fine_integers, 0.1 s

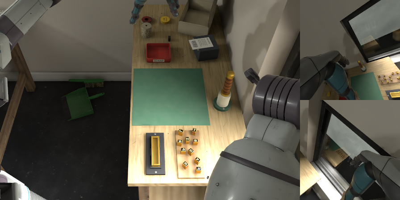R 752 -277 594, 1 -1 -100, 100 0 1, 119, tips 21 -14 152, 30 130 154, 6 130 155. L 595 283 579, 2 0 -100, -100 0 -2, 119, tips 22 14 152, 30 -130 154, 6 -130 154. Base. Camera 313 -551 1244, 19 59 -78, 95 -30 1
75187,-27677,59385,22093,22141,89,11900,2126,-1357,15191,2995,12957,15361,573,13024,15452,59469,28274,57874,-22127,22151,-203,11900,2151,1367,15190,2991,-12961,15360,581,-13011,15449,0,0,0

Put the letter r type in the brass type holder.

75362,-27732,59385,22148,22196,26,11900,2124,-1353,15192,2996,12954,15362,572,13023,15453,59675,28313,58073,-22159,22180,-93,11900,2151,1367,15190,2991,-12961,15359,581,-13011,15448,-4,0,-1
